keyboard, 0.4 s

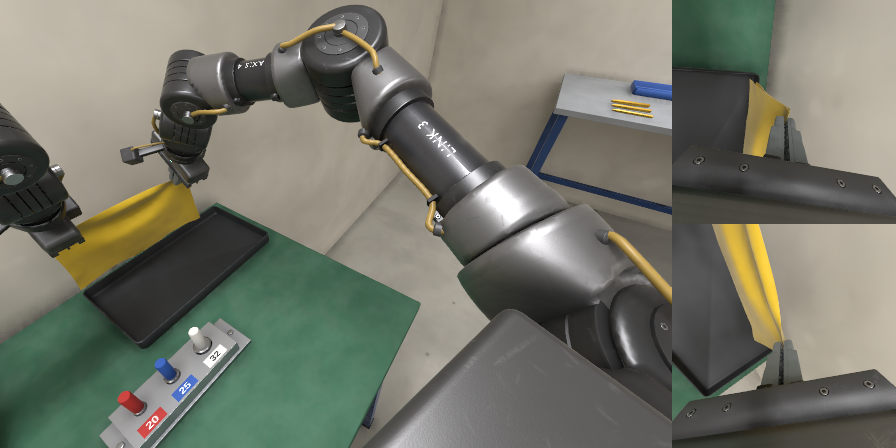R -353 370 563, -51 77 39, -61 -64 47, 2. L -492 369 378, -51 77 38, -62 -64 46, 3. Base. Camera 587, 0 67 74, 100 0 0

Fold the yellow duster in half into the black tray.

R> a9 f48 w46 i1 q3 j1 z2 L> d1 f48 w39 i1 q3 j1 z3
